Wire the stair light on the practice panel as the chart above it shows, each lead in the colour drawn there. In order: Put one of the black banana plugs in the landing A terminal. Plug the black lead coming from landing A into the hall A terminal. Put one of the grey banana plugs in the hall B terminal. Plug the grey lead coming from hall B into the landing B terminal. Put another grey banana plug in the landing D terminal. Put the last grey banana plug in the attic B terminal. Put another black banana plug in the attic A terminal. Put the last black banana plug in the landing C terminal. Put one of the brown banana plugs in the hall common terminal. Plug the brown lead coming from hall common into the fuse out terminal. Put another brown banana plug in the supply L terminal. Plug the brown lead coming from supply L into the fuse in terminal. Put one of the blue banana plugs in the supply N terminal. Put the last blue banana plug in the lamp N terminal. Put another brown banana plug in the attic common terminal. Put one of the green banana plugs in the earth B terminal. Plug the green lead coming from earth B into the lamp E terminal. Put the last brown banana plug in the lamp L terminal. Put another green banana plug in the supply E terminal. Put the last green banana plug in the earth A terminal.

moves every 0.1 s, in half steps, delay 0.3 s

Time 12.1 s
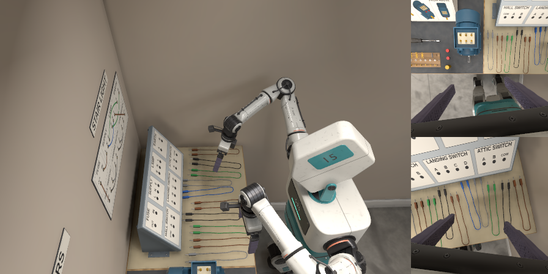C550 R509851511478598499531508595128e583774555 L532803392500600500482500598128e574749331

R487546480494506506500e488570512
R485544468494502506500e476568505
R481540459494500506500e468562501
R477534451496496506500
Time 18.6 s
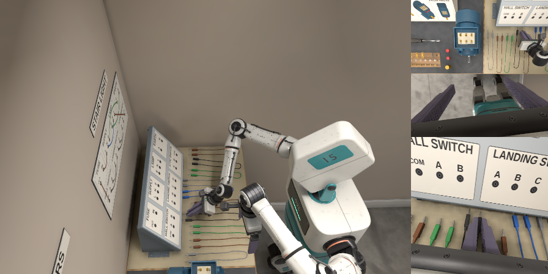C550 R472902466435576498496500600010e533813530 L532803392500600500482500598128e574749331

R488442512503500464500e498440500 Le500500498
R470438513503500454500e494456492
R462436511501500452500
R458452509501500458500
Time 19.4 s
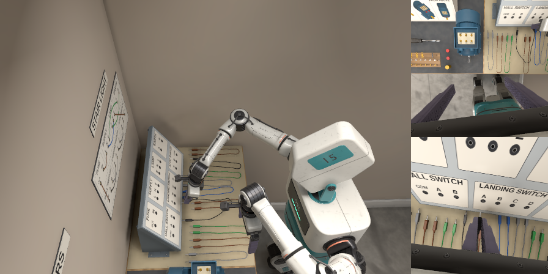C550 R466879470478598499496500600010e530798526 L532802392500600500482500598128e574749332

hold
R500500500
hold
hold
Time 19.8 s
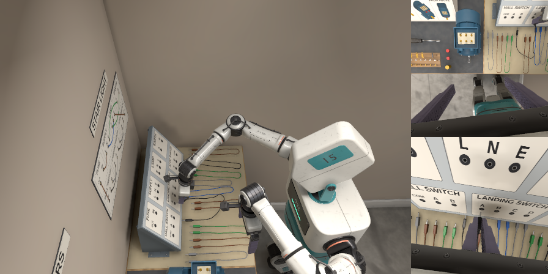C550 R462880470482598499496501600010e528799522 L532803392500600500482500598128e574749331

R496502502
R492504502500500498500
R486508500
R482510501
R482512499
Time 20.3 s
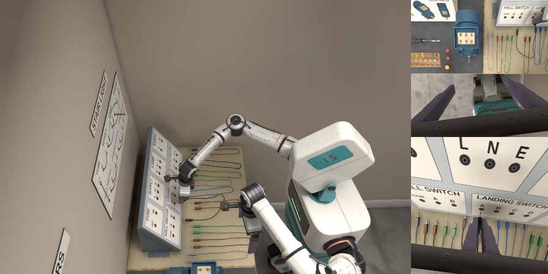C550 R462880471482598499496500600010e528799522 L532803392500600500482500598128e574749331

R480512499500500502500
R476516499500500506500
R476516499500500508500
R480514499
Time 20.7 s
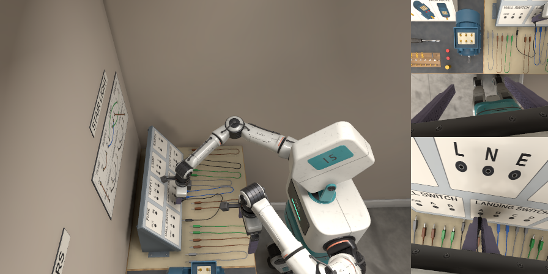C550 R458882471483599499496500600010e526801519 L532802392500600500482500598128e574749331

hold
hold
R494504500498500502500
R500500500498500498500
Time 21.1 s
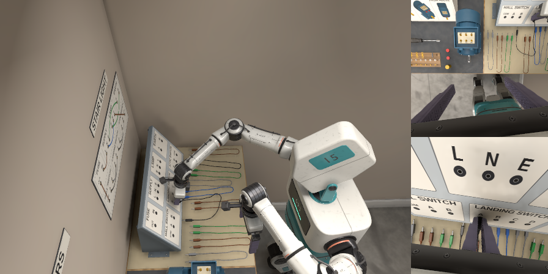C550 R456883470481598500496500600010e525802517 L533802392500600500482500598128e574749331

R502498500
R502498498500498500514
hold
hold
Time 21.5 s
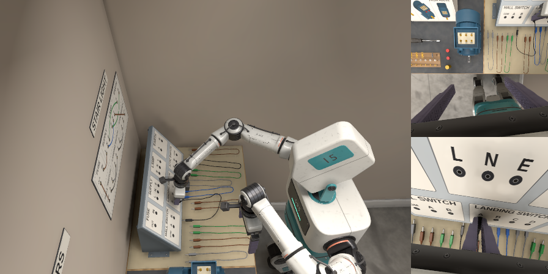C550 R456883470482598499496500600010e525802518 L532803392500600500482500598128e574749331

hold
R502498502
R508490502
R518476499
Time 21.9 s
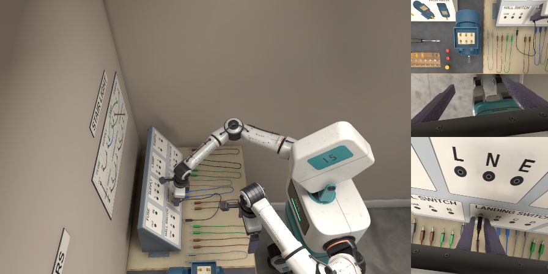C550 R456883470482598499496500600024e525802518 L532802392500600500482500598128e574749331

R532460497500502504500e515472526
R546452493500502510476
R564460482501500522500
R577476470501500532500
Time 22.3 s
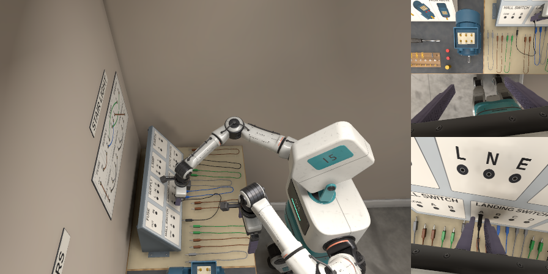C550 R459879470482598499496500600024e527798521 L532803392500600500482500598128e574749331

R581486460499502538500
R579494458497500538500
R561512466497500534500
R535534475499500530500
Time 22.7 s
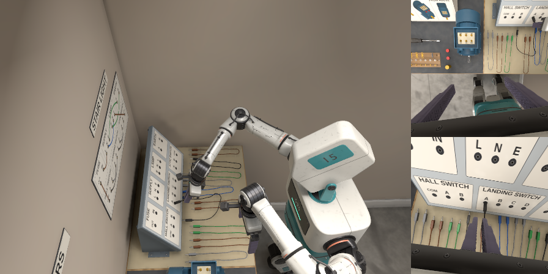C550 R472872466466594500496499600000e533795530 L532803392500600500482500598128e574749331

R506560484499500522500e481534479
R482578489498500516500
R466578495498500510500
R460568499500500504520
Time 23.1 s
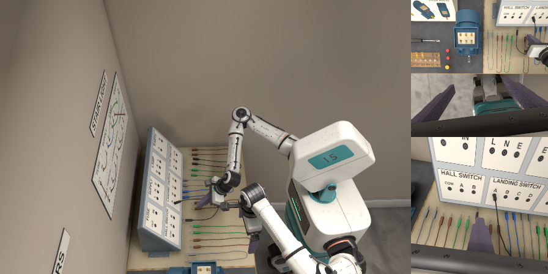C550 R485874459442581499497500600000e534799532 L532802392500600500482500598128e574749331

R466548499500500500500
R478530499
R490514498
hold
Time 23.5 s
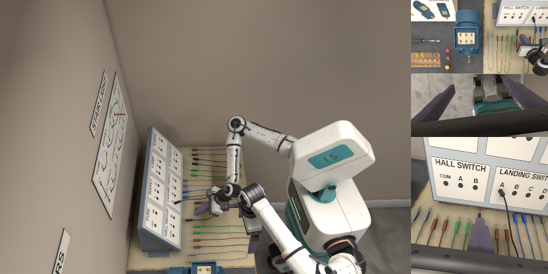C550 R478891458435576498498500600000e530808527 L532803392500600500482500598128e574748331

hold
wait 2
R492508500e496498494
R484520500e494502490
R478530499500498500500
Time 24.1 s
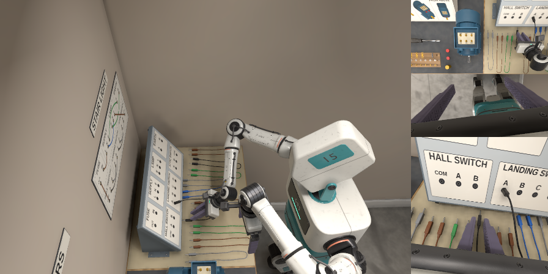C550 R475895457436577498497500600020e530810525 L532803392500600500482500598128e574748331

R476536499
R482534501
R490526500500500502500
R498514498
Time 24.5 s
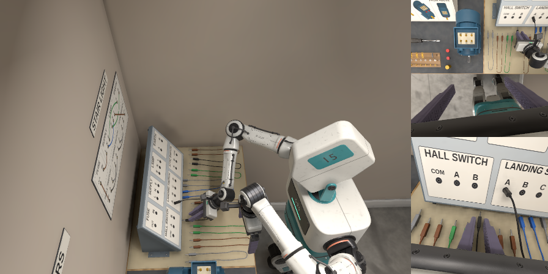C550 R472899457436577498497500600020e529811524 L532802392500600500482500598128e574749331

hold
R500500500
R500500500500500500480
hold
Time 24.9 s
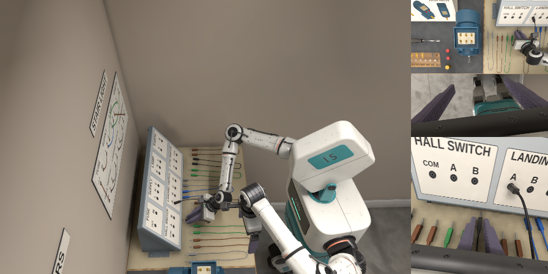C550 R470905457435576498497500600020e528815522 L532803392500600500482500598128e574749331

hold
hold
hold
hold
hold
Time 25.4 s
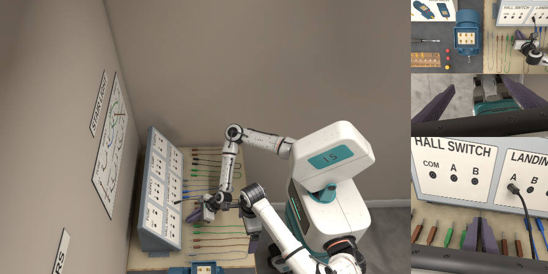C550 R470904457435576498497500600010e528815522 L532803392500600500482500598128e574749331

hold
R510492502
R522478501
R536460501500500498500e506478516
R542444499500500494500e507464518
R528428493502500488500e502448512
R508414486501500480500
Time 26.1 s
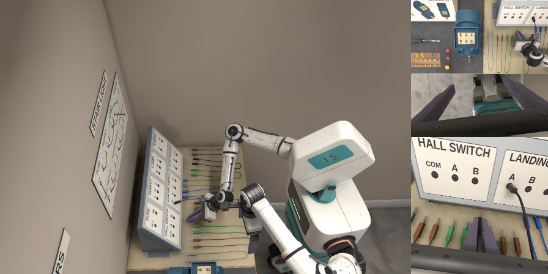C550 R473901457435576498497500600010e529812524 L532803392500600500482500598128e574749331

R493410476501500472500
R485416466501500466500
R483436450503500460500
R480460441503500458500
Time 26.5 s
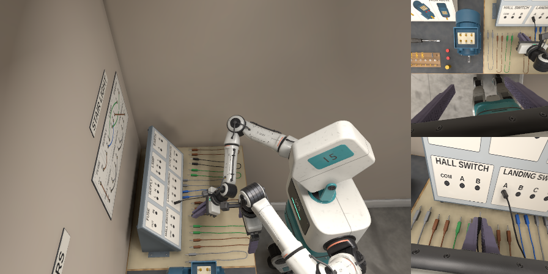C550 R478887456442581498496500600010e530803526 L532802392500600500482500598128e574749331

R472488443501500464500
R467510457499500474500
R463526475498500486500
R460532489498500494500e489518464
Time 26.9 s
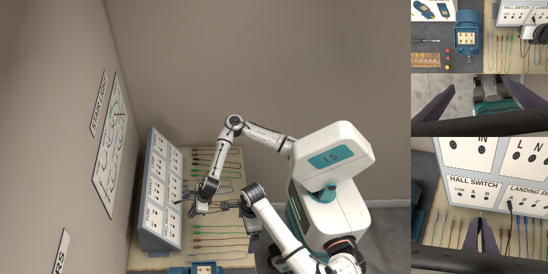C550 R473872444471596500496499600010e522794510 L532803392500600500482500598128e574749331

R466530497500500498500
R476522499
R488512500500500500500
hold
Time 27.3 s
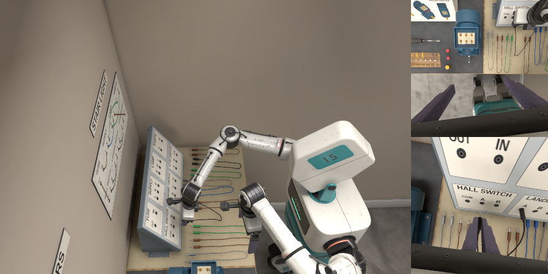C550 R466877439481598499496500600010e520798502 L532803392500600500482500598128e574749331

hold
hold
R496500502
R494502502
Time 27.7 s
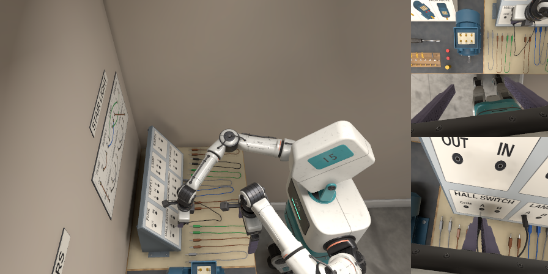C550 R463880439482598499496500600010e519800499 L532803392500600500482500598128e574749331

R488508500500500498500
R482512501
R480512501
R478512499500500502500
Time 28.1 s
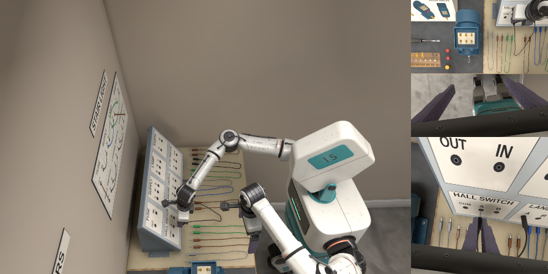C550 R461881440483598499496500600010e519800498 L532803392500600500482500598128e574749331

R476516499500500506500
R474516499500500508500
hold
R482510499
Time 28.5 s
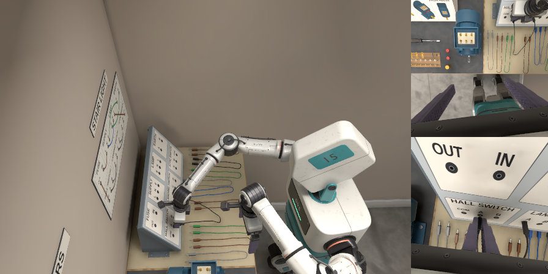C550 R458883440483598500496500600010e518802495 L532802392500600500482500598128e574749331

hold
hold
R494504500498500502500
R500498500498500500500
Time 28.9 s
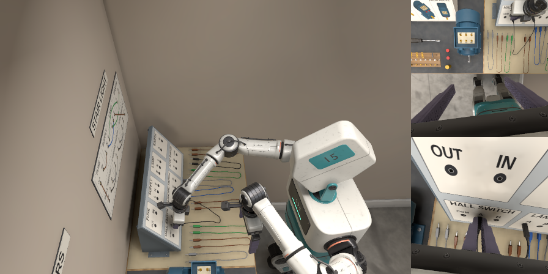C550 R457883439482598500496499600010e518803494 L533802392500600500482500598128e574749331

R502498500498500498500
R502498500500500498514
R502498500500500500500
hold
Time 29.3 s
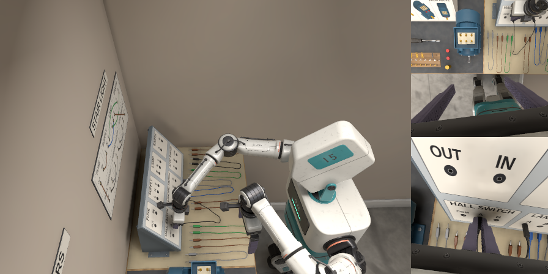C550 R457883440483598499496500600010e518803495 L532803392500600500482500598128e574749331

hold
R502498500
hold
R502498500
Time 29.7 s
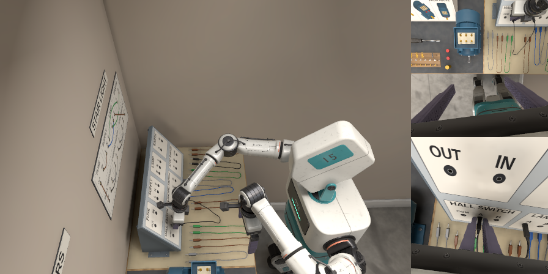C550 R457883439483598499496500600024e518803495 L532803392500600500482500598128e574749331

R508488500
R516474500
R528460495500500504500e505468520
R540454487500500510496
R545462469499498524500
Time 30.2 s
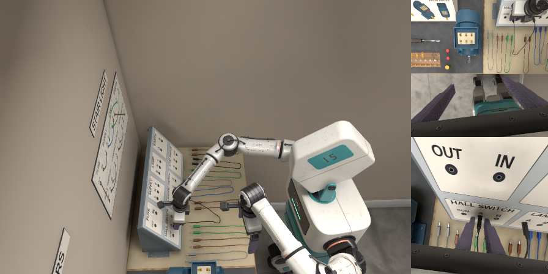C550 R458882439483598499496500600024e518802496 L532803392500600500482500598128e574749331

R547478451499498536500
R554498436499498540500
R558516430497496542500
R552542437497496536500
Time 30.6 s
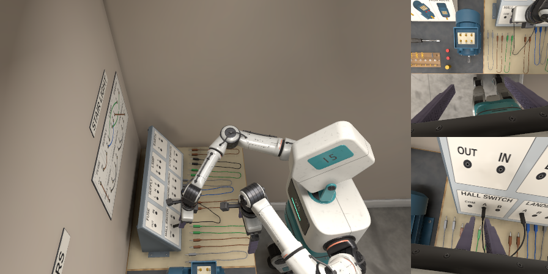C550 R466873436473596499496500600024e520795502 L532803392500600500482500598128e574749331

R541564447497498526500e488536436
R519574457497500518500
R501572466498500514500
R493554478
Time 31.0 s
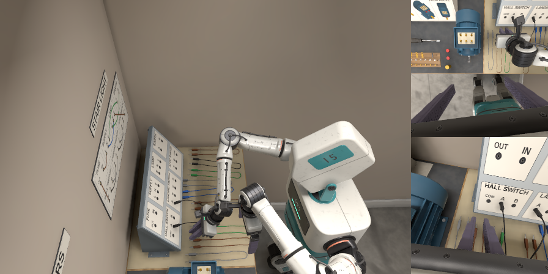C550 R478877422445584497493500600020e519795495 L532802392500600500482500598128e574749331

R494534488500498504500
R494516494
hold
hold
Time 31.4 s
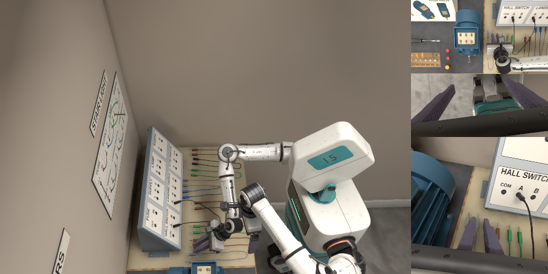C550 R480891414437577496493500600020e518806484 L532803392500600500482500598128e574749332

hold
R496512500
R492526500500500498500
R490536498e502516490
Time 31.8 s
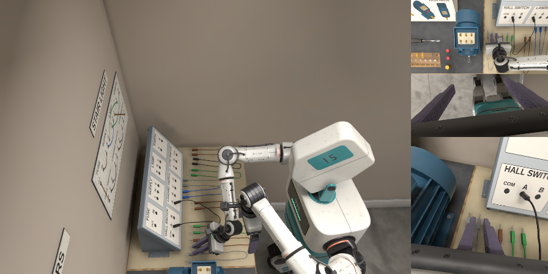C550 R479893414436577495492500600020e518807483 L532803392500600500482500598128e574749332

R488540498e502516492
R490538498
R494530500
R498514500
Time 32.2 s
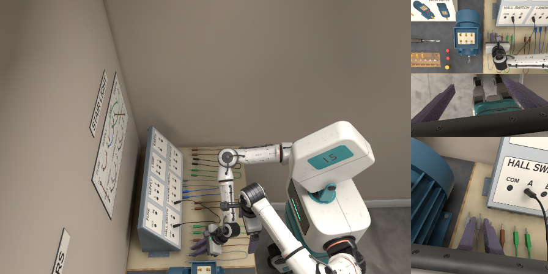C550 R477899413437577495492500600020e518810482 L532802392500600500482500598128e574749331

R500504500
hold
R500500500500500498480
hold
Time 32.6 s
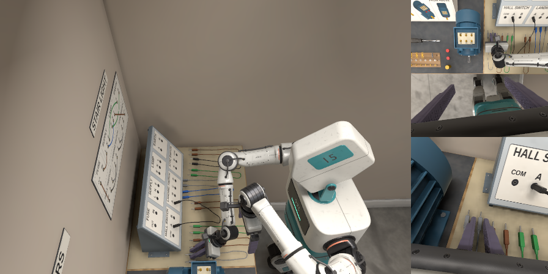C550 R476905413436577495492500600020e518814481 L532803392500600500482500598128e574749331

hold
hold
hold
hold
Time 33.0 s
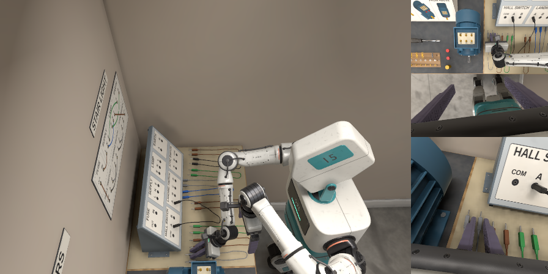C550 R476905413437578495492500600011e518814481 L532803392500600500482500598128e574749331

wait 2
R504486500
R510466502
R512440510500500496500e497456520
R509420520500500490500e497436536 Le498496498
R503408532501502480500e501430550 Le498502498
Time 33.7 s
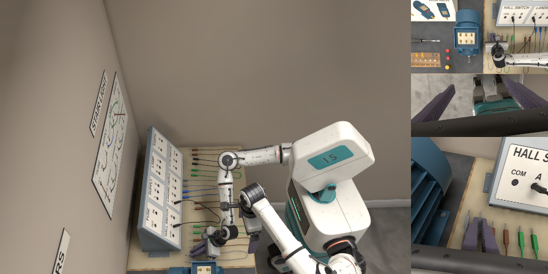C550 R476903413437578495492500600010e518813481 L532803392500600500482500598128e574749331

R497410546503502474500e508432564
R490420566503502470500e514442572
R486436582503502466500e520456579
R483456597501504466500
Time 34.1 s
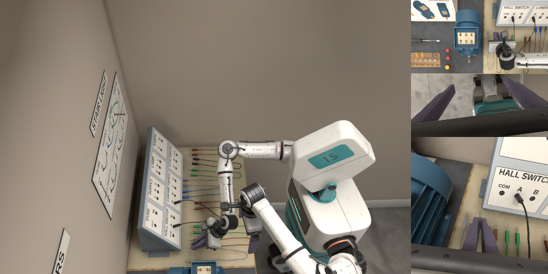C550 R478887418443582495493501600010e518801489 L532803392500600500482500598128e574749331

R481476601501504468500
R472496589503502472500
R466510567503502478500
R461526539502502486500
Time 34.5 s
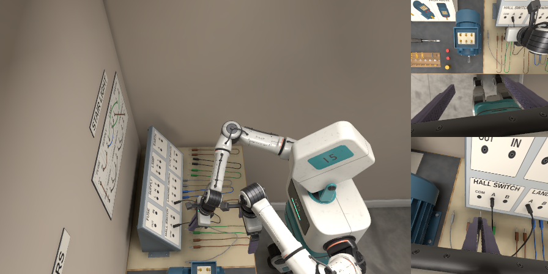C550 R476873435464593497494501600010e522791506 L532803392500600500482500598128e574749331

R459534519502500494500
R464532505502500498500
R474524499500500500500
R486514498
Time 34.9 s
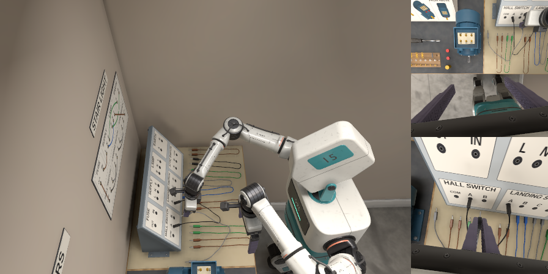C550 R468874450481598499496501600010e523795512 L532802392500600500482500598128e574749331

hold
hold
hold
R498500502500500498500
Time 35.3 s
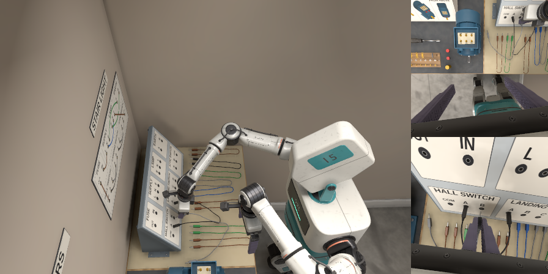C550 R463880450483598499496500600010e521798508 L532803392500600500482500598128e574749331

R494502504502502496500
R488508502502502496500e496502484
R482512499e495500482
R480512499
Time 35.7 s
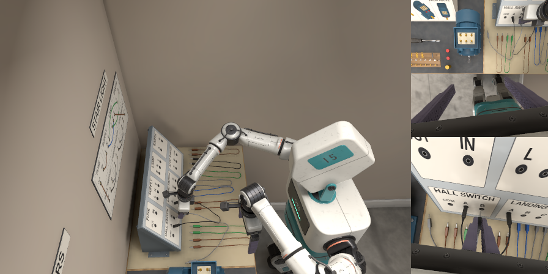C550 R462880451483599499496500600010e521799508 L532803392500600500482500598128e574749331

R478512499
R476514499498500504500
R476514499498500508500
R478514499
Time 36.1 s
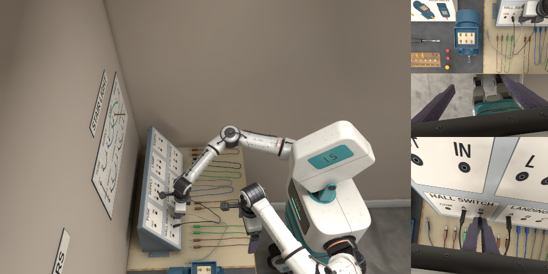C550 R459882451485599500497500600010e520799504 L532802392500600500482500598128e574749331

hold
hold
R494504500500500502500
R500498500500500500500
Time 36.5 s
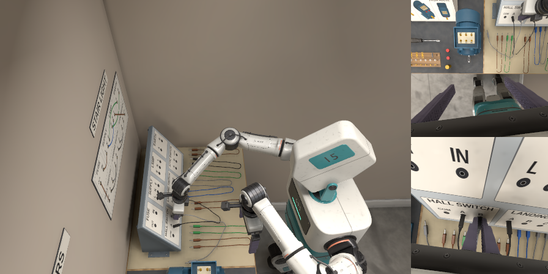C550 R457883451484599500497500600010e520801502 L533802392500600500482500598128e574749331

R502498500
R502498500498500500514
hold
hold
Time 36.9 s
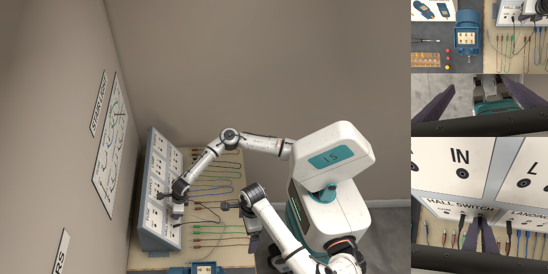C550 R457883451484599500497499600010e520800502 L532803392500600500482500598128e574749331

hold
hold
hold
R502498500
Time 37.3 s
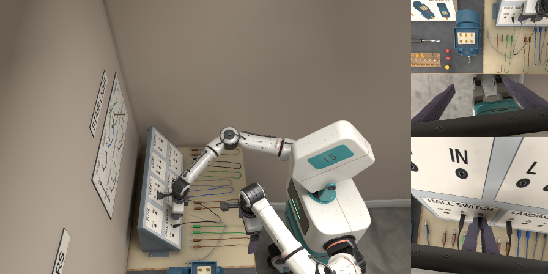C550 R457883451484599499497500600010e520801503 L532803392500600500482500598128e574749331

R508488500
R516474500
R528460493500496502500
R538454483498494508500
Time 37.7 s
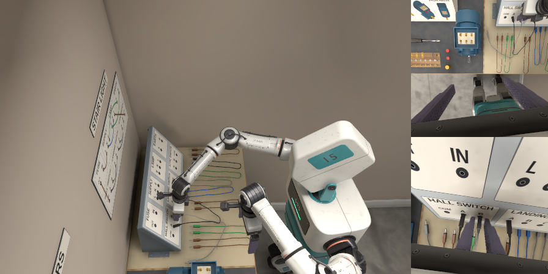C550 R457883451484599499497500600024e520800503 L532803392500600500482500598128e574749331

R543464459497486518500
R542476433495478526500e508474514
R546488415493476532500
R547498407491474534500
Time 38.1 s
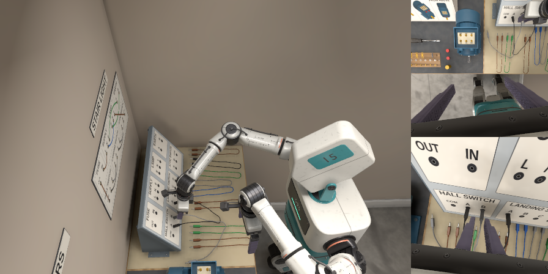C550 R464874448479598498493501600024e522795510 L532803392500600500482500598128e574749331

R547508403491474530500
R545520405491476528500
R534542411493480524500e483528448
R522562421495484520500
